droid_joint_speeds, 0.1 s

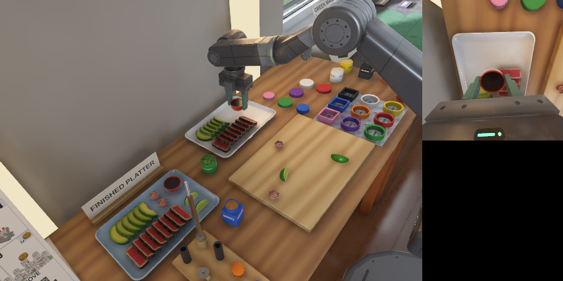R joints -1 69 35 0 77 90, 783 -51 70, -1 0 -100, -100 -2 1, 52. Torso joints 465. Base. Camera 245 641 693, 53 -52 -67, -77 -63 -12

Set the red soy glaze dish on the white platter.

[0.15, 0.40, -0.75, 0.00, 0.34, -0.01, 0.54, 0.001, 0.000, 0.000, 0.00]
